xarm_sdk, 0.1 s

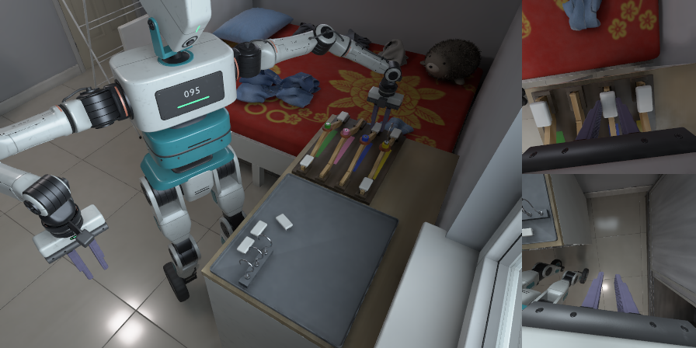R 398 -404 1029, 0 0 -100, 17 -99 0, 26. L 226 770 835, 0 0 -100, 91 41 0, 33. Base. Camera 988 -308 1772, -60 38 -70, 55 84 -2
right.set_servo_cartesian([397.6, -403.7, 1028.8, -179.9, 0.1, 9.8])
right.set_gripper_position(173)
left.set_servo_cartesian([225.9, 770.1, 834.6, -180.0, 0.1, 114.0])
left.set_gripper_position(217)
base.move(0.0, 0.0, 0.0)

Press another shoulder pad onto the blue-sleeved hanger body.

right.set_servo_cartesian([397.7, -403.7, 1028.3, -179.9, 0.1, 9.8])
left.set_servo_cartesian([227.0, 769.4, 834.5, -180.1, 0.1, 114.0])
left.set_gripper_position(317)
base.move(0.0, 0.1, 0.0)
